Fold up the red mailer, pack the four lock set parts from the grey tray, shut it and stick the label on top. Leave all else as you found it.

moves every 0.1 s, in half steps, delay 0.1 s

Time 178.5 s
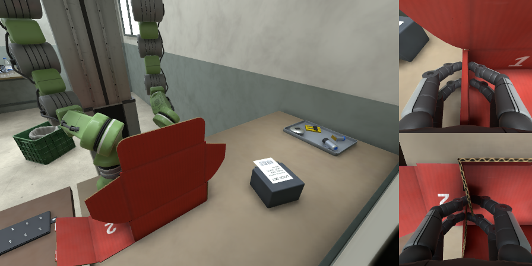C529 R449612337501600499580499560000t518502643i518515645m482506641r482493641e392555388 L502608360548561437418507444007t519512645i518489645m482491645r482517644e448558471

L510548510
L510550510
L510552510
L510554510499506476500
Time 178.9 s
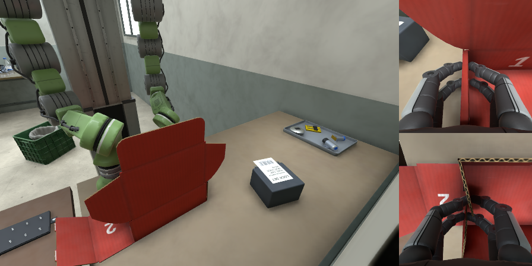C529 R449612337501600499580499560000t518502643i518515645m482506641r482493641e392555388 L502608360549560437418507443007t519512645i518489645m482491644r482517644e448558471

hold
Lt500496499i500506498m500504499r500499500
hold
Lt500494498i500508497m500506498r500496499
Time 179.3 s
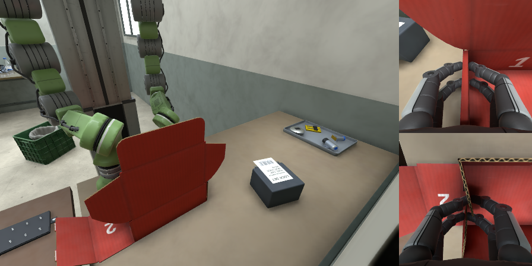C529 R449612337501600499580499560000t518502643i518515645m482506641r482493641e392555388 L502608360549560437418507443006t518511646i518490645m482491645r482516644e448558471

Lt500489495i500515493m500513494r500489496
L508554511t500485493i500521489m500519490r500484493
hold
L507554513
Li500520490
